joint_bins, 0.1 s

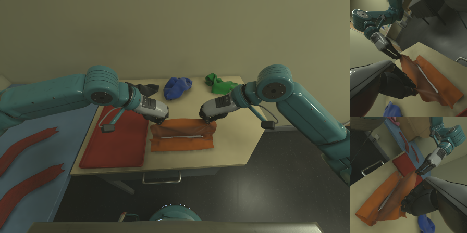R joints 52 42 -40 123 73 -79 -32, 439 -123 952, 27 -1 -96, 3 100 0, 0, tips 15 40 125, 22 50 125, 6 48 126. L joints 82 44 -78 124 71 -58 -11, 433 62 952, 27 2 -96, -7 100 0, 0, tips 14 -41 125, 22 -50 126, 6 -50 126. Torso joints 278. Base. Head 0 52. Camera 155 0 1327, 62 0 -78, 0 -100 0

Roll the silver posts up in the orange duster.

128 128 128 128 128 128 128 0 128 128 128 128 128 128 128 128 128 128 128 128 128 128 128 128 0 128 128 128 128 128 128 128 128 128 128 128 128 128 128 128
